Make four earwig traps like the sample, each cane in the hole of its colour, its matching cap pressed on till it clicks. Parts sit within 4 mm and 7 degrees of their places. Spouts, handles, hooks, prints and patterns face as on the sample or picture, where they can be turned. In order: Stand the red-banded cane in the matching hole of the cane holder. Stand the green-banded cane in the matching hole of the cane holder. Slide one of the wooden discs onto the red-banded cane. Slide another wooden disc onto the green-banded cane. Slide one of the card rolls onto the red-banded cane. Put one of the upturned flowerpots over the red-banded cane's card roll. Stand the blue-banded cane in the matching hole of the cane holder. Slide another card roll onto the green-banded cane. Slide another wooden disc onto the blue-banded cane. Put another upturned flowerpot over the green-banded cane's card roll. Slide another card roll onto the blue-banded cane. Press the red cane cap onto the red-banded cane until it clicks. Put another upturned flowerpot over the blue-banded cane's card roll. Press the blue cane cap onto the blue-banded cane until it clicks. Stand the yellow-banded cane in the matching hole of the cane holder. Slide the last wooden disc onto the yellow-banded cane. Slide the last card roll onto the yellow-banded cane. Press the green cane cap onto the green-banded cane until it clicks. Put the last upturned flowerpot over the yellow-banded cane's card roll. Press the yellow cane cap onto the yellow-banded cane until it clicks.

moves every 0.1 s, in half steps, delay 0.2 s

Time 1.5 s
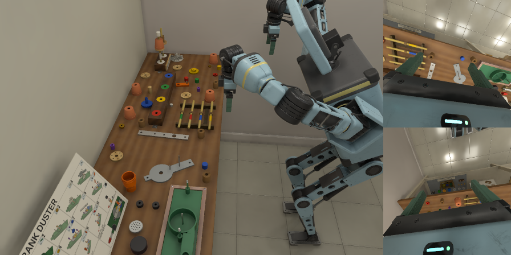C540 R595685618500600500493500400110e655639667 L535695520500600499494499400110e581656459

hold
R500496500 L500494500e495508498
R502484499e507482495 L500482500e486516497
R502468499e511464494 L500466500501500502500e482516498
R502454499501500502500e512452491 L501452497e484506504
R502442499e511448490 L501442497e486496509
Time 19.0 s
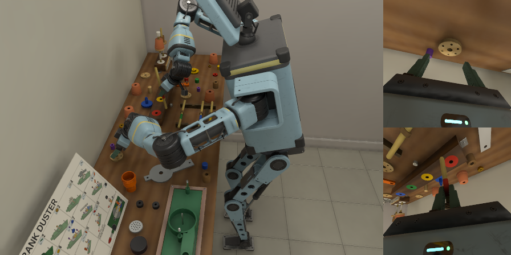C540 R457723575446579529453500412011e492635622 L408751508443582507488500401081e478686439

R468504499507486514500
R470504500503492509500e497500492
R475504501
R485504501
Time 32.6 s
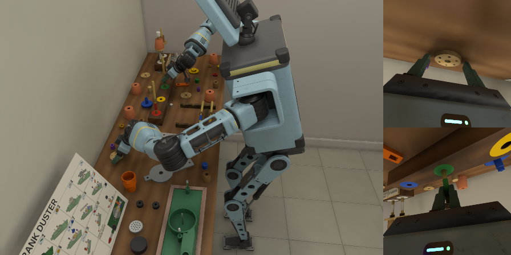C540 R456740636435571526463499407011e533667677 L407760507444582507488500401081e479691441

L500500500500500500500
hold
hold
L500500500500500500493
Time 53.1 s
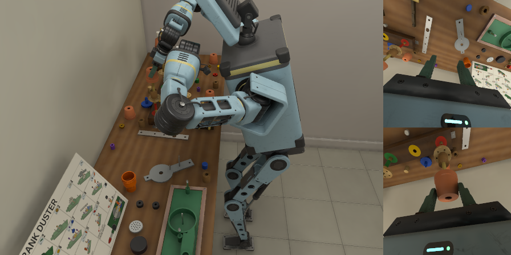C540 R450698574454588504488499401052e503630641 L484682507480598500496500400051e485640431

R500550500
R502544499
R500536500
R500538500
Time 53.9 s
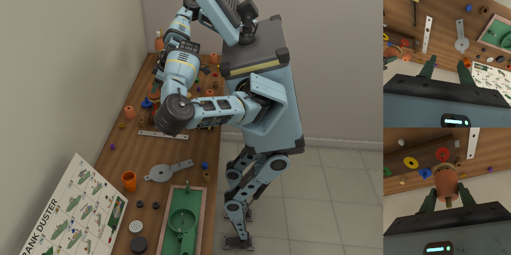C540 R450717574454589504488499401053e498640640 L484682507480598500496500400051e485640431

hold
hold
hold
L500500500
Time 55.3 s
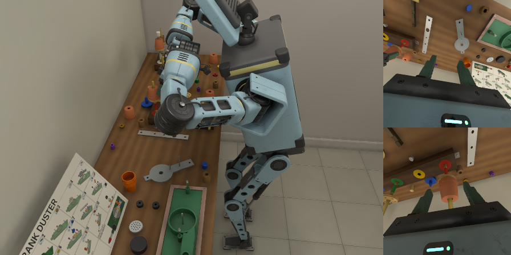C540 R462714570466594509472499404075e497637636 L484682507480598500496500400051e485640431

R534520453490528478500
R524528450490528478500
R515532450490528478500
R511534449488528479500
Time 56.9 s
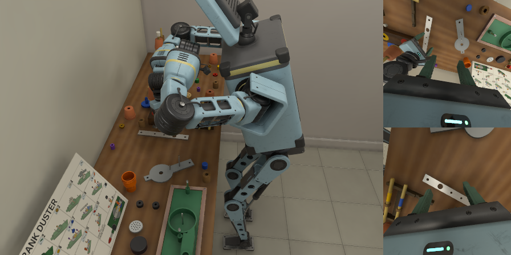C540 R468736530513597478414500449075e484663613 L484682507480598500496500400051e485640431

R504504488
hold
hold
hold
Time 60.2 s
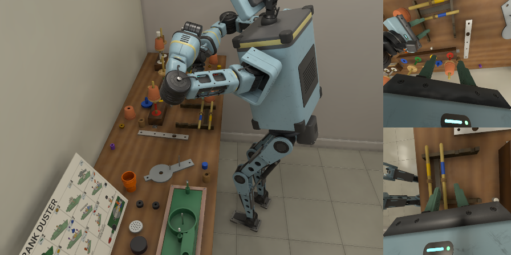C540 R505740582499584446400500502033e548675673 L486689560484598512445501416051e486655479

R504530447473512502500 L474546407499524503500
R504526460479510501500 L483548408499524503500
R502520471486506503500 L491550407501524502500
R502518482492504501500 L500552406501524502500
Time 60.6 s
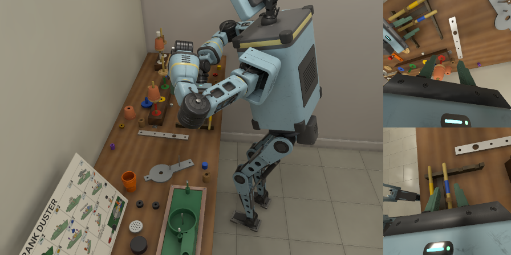C540 R506746570493572431401501511033e550686672 L480699540485598515432501427051e504663458

R499510492 L508554407501524502500e616520440
R499504498 L516556411501526502500
L521556413501526502500
L528556413500524500500
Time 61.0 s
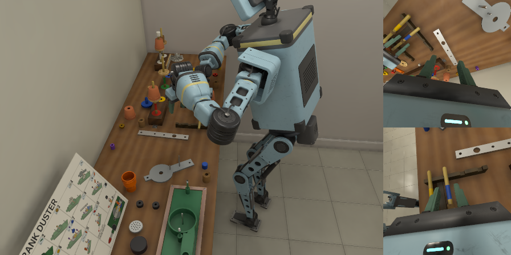C540 R506748568491570429401501513033e550689670 L481712518488597520418501443051e529667444

L533556415500524500500e611510483
L538556418501524502500e608510492
L543558420501524502500e604504498
L546556421500524500500e593502504
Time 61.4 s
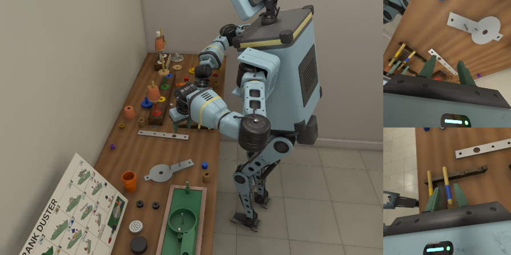C540 R507748568491570429401501513033e550690671 L487723502490597523410501456051e553669440

L548558423500524500500e584502509
L551558426500526500500e579500511
L555556429500526500500e573498513
L556554432500524500500e552470513
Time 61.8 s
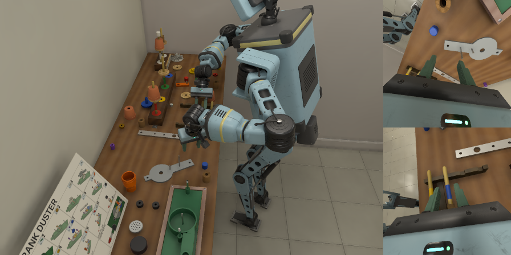C540 R506748568491570429401501513033e550689671 L498735486494597525404501472051e572669442

L549546443500518500500e531446508
L539538456500510500500e512442504
L526528471500506500500e501460502
L516518481e499476503
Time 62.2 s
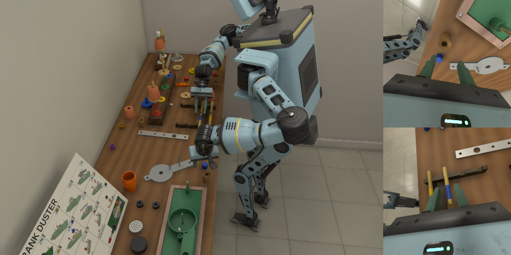C540 R507748568491570429401501513033e550689671 L508746473497596527401501485051e580661444

L507508491e500490500
Le500496500
R500500500
hold
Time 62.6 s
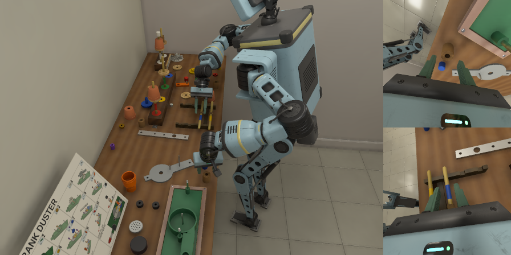C540 R506748568491570429401500513033e550689671 L511748471497596527401501486051e580658444

hold
L500500500
R500504500
R503514501
R503528501
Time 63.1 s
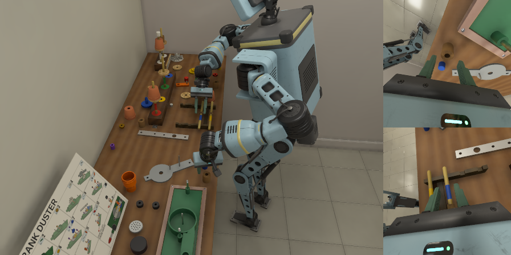C540 R507748568491570429401501513033e550690670 L511748471497596526401501486051e579658444

R501540502
R500540500
R500532500
R498518501
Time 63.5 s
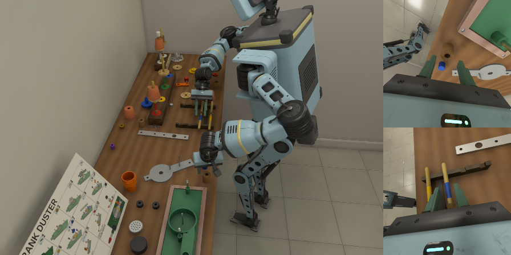C540 R507755568491570429401501513033e551694669 L511748471497596526401501486051e579658444

hold
R500500500
R500500500501500502467
hold
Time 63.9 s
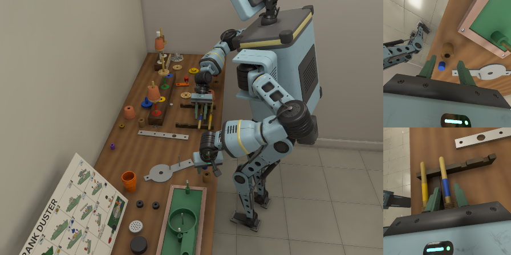C540 R507758568491570429401501513033e552696669 L511748471497596526401501486051e579658444

hold
R500500500
hold
hold
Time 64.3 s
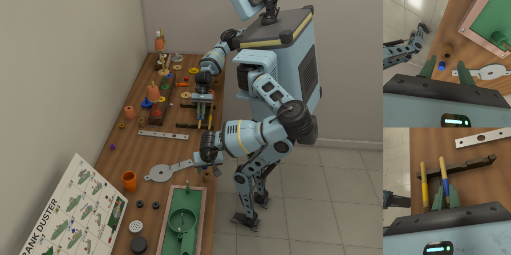C540 R507758568491570429401500513011e552696669 L511748471497596526401501486051e579658444

R500488500
R500474500
R499456503504496499500e489464506
R500446506508492497500e487452505
R499448515512488498500e486448503
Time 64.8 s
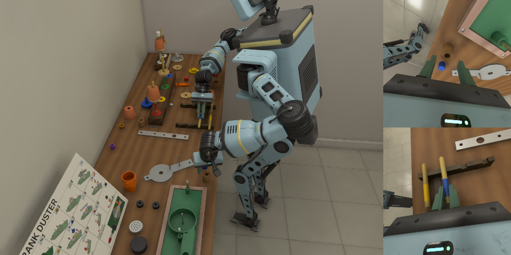C540 R507753569492571430401500512011e551692670 L511748471497596526401501486051e579658444

R497456527517484500500e487452500
R494460541523480500500
R489462551528478500500
R485468559530476502500
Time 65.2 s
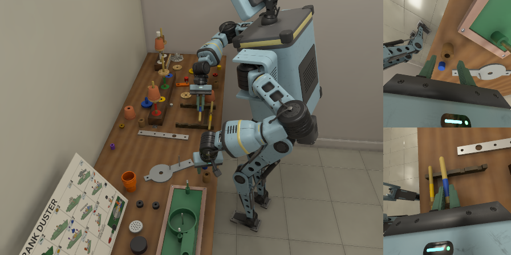C540 R506744573498577437400500503011e548681670 L511748471497596527401501486051e579658444

R482472562529476502500
R479476565529476504500
R479480565529476504500
R477482566530476506500
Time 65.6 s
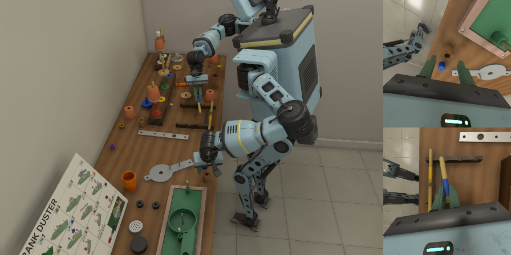C540 R503737585506589455401499485011e546671669 L511748471497596526401501486051e579658444

R476484567529476509500
R474484567527476509500e498458494
R472484568528476511500
R469484567528476511500
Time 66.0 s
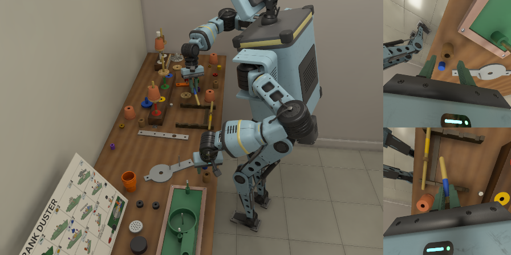C540 R498734600507597476405499468011e545663668 L511748471497596526401501486051e579658444

R469486567526476514500
R469488567526476514500
R467488566525476516500
R464488564525476516500
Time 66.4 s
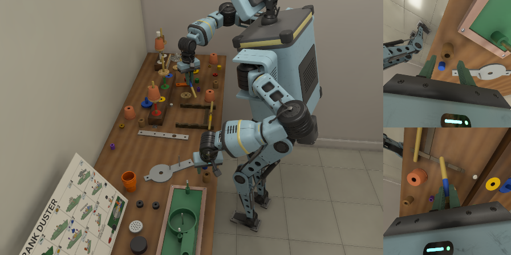C540 R492731614501600496413499451011e546657668 L511748471497596527401501486051e579658444

R464488564523476517500e507474508
R464488564522476520500e511472513
R462488563522476520500
R461488561520476520500
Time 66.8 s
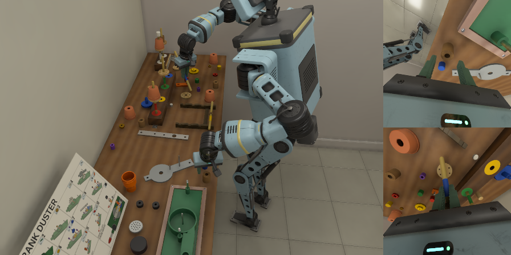C540 R484728628488598513423499436011e547652670 L511748471498596526401501486051e579658444

R461492561520476520500
R461490561519476523500
R460490559517476523500e517488523
R458490560518476525500e517490523
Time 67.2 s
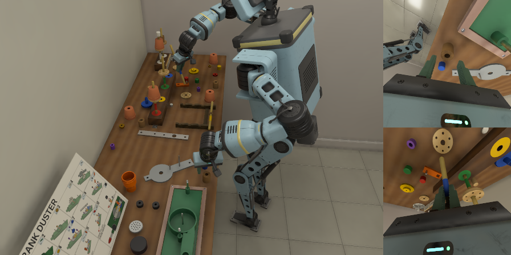C540 R476726641470592524436499423011e550649674 L511748471497596527401501486051e579658444

R457492556516476526500e519498527
R460496553513478525500e519504529
R462496552511478524500
R463498550509482520500
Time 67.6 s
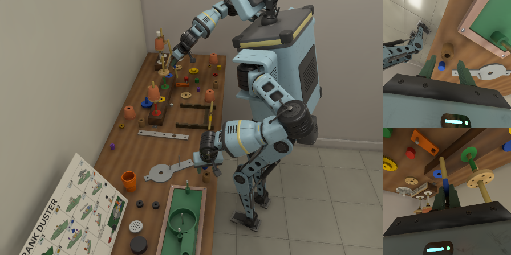C540 R467724654449581527451499413011e554649680 L511748471498596526401501486051e579658444

R468504546507486514500
R477506536503492509500
R484506527502496506500
R492504514
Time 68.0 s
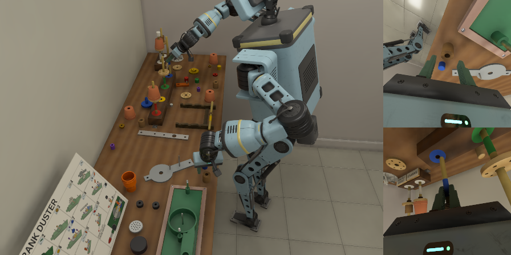C540 R460725664436572525463499407011e557652684 L511748471497596526401501486051e579658444

hold
hold
hold
R500510500
R501522497500502500500e493508494
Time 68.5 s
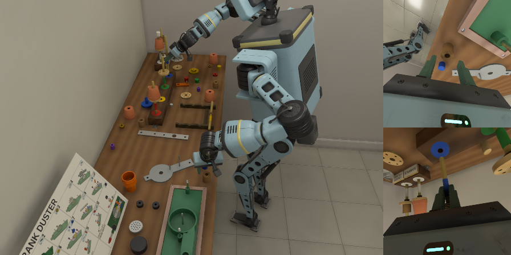C540 R459725667434571525464499407011e557653685 L511748471497596527401501486051e579658444

R501528497
R499524498 L500502500
R500524500 L500508500e495496498
R500524500 L500518500e486490497
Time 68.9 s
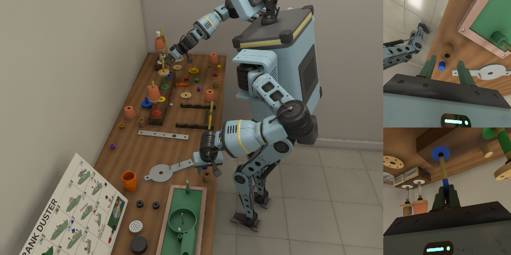C540 R459730666435571525463499407011e556656684 L511748471497596526401501486051e579658444

R500532500 L500530500e475486494
R500542500 L500538500e463486492
R500536500 L500532500e467488493
R500526500 L500522500e477490496
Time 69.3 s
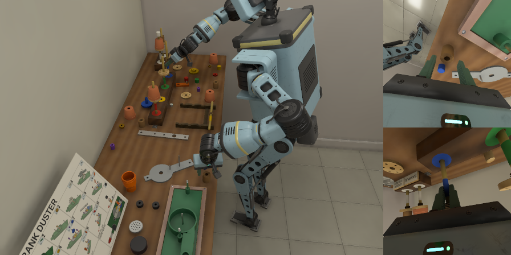C540 R459736666435571526463499407011e555660683 L511753471497596526401501486051e574655443

R502514499 L502512499e489494498
R500504500 L500504500
R500502500
R500502500500500500522 L500500500500500500479
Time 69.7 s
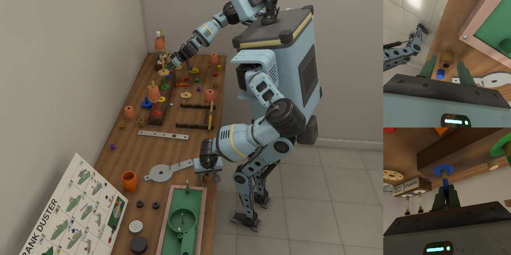C540 R459740666434571526463499407011e554663683 L511757471497596526401501486051e571654442

hold
hold
hold
hold
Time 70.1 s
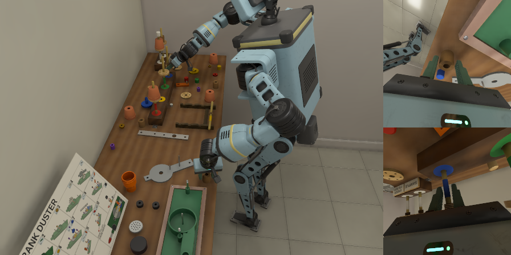C540 R459741666434571526463499407033e554663683 L511757471497596526401501486032e571654442

hold
hold
hold
hold
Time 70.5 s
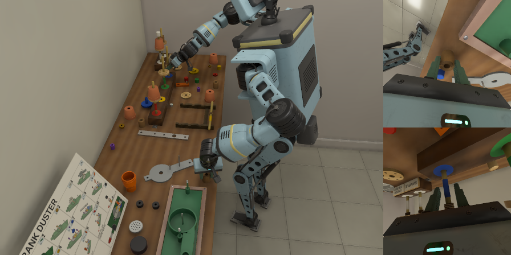C540 R459741666434571526463499407033e554663683 L511757471497596526401501486032e571654442

hold
hold
hold
hold
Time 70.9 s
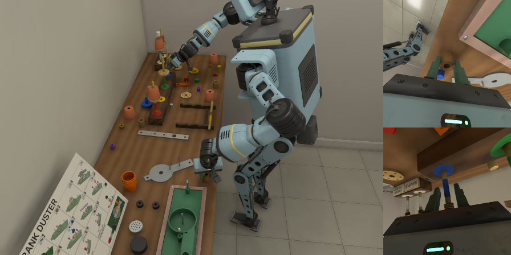C540 R459741666434571526463499407033e554663683 L511757471497596526401501486032e571654442

hold
hold
hold
hold
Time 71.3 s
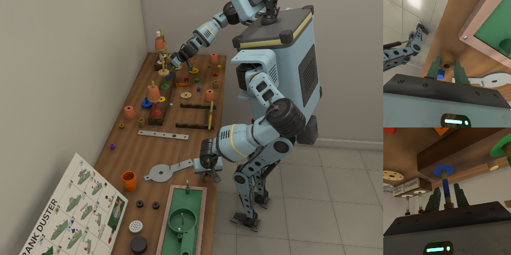C540 R459741666434571526463499407033e554663683 L511757471497596526401501486032e571654442

R509494497 L500488500
R521488492 L498474501e500472504
R533482490499498498500 L493458505e494458507
R541482496499496498500 L483448513
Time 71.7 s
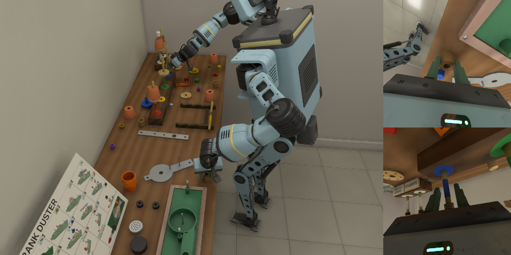C540 R461739665434571525463499407033e555662684 L511755471497596526401501486032e571652443

R550484514499494496500 L464442530
R556492537497490492540e549472546 L450444550
R550502565497488491540e561486554 L444448568500496500500
R538512586497486491539e565502555 L442452581500492500500
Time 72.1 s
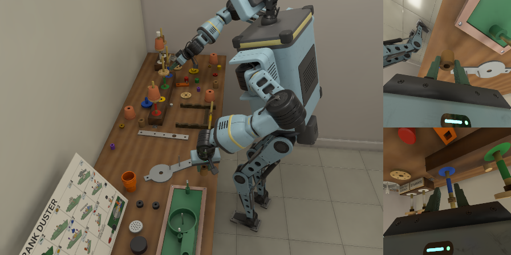C540 R470736667435573523466499406036e563656692 L505744475497596526401501486032e567646443

R522524599496484489500e555520546 L445456588500484500500
R501528600497484491500e539532530 L449460592501478502500
R486540595497484491500e513540512 L453462592501476502500
R477546587498484490500e492538496 L456464593500474500500
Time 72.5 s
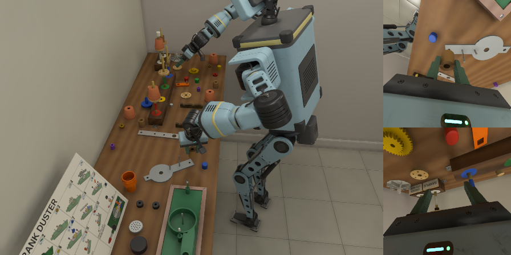C540 R476739685438578514476498403082e574660701 L493734493495597526403501478032e554647442

R475546571499486492500 L458464594500472500500
R479544553500490494500 L461464597502472499500
R489534534501494497500 L464464599503474501500e401544520
R499526520 L464466599501474502500e391552529
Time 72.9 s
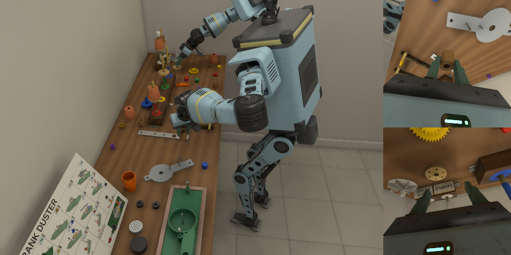C540 R472749703442581507486498401082e571669700 L484726513490597524408500460032e536652444

R499512509 L466466598500474500500
R499504503 L468466599502472499500
L469466601502472499500
L471468600500474500500
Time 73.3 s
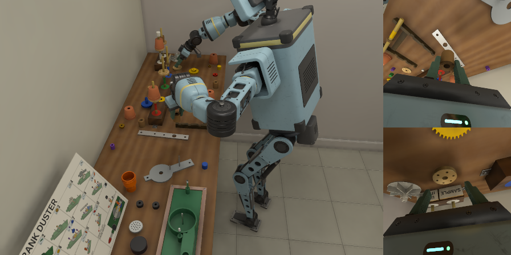C540 R471753707442581506488499401082e571673699 L477718534486597521418500443032e512663453

L473468600500474500500
L474468601500474500500e406528603
L476468603501474502500
L476466603501474502500
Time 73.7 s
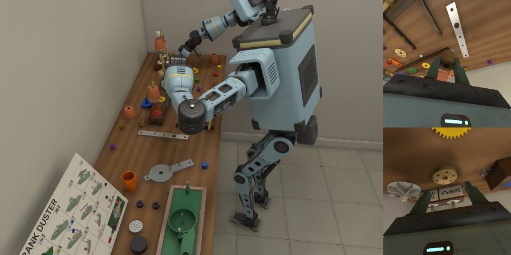C540 R471753707442582506488499401082e571673699 L471711556482597518430501428032e489672473

L478468602502474499500
L478468602502474499500
L481470603500474500500
L481468603500474500500e472470615
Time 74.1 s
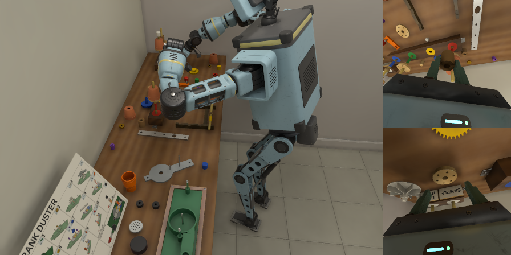C540 R471753707442582506488499401082e571673699 L466704578479597514445500416032e476673499

L481468603501476502500e483454609
L482468602501476502500e492446605
L485470604500474500500e501448606
L485470604502474499500e509456610
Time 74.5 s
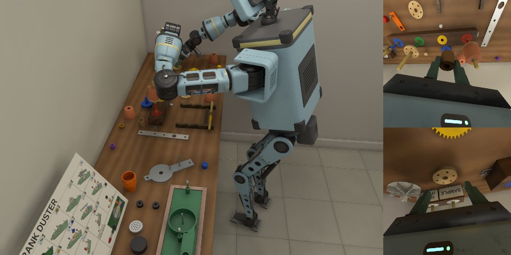C540 R471753707442582506488499401082e571673699 L462697600476597509462499407032e472665523

L485470604503476501500
L485472599501478502500
L487474586501484502500
L490482570500490500500
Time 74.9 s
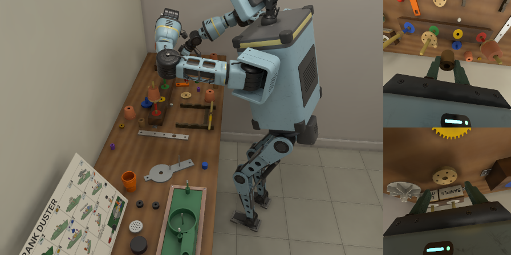C540 R471753706442582506488499401082e571673699 L460691622475597504481499402032e476657547

L490490548
L495494532503498501500
L497498514
hold
